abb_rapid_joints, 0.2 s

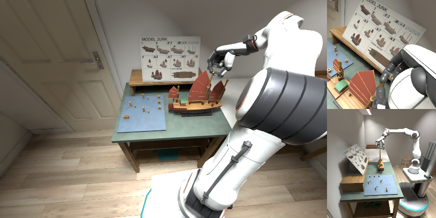R joints 41 8 84 14 92 -83, 559 -204 303, -1 28 -96, 97 24 5, 0, tips 25 51 154, 26 81 157, 9 63 94, -14 59 85, -30 56 76. Torso joints 382. Base. Head -8 47. Camera 20 144 648, 67 -9 -73, -14 -99 0
MoveAbsJ [40.8,8.0,84.2,14.3,92.2,-83.0], vmax, fine, tool0;
g_MoveTo 0.0;
Set_thumb [24.5,50.6,154.2];
Set_index [25.7,80.9,156.8];
Set_middle [9.2,62.8,94.4];
Set_ring [-14.0,59.4,84.5];
Set_little [-29.7,55.5,76.2];
Set_torso [382.1];
Set_base [0.0,0.0,0.0];
Set_head [-8.0,47.1];

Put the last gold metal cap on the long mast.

MoveAbsJ [41.0,7.3,85.1,14.4,92.1,-83.3], vmax, fine, tool0;
Set_thumb [25.0,53.2,153.7];
Set_index [26.1,78.4,155.5];
Set_middle [9.1,63.0,94.0];
Set_ring [-14.2,59.5,84.5];
Set_little [-29.0,55.4,76.1];
Set_base [0.0,-0.2,0.0];
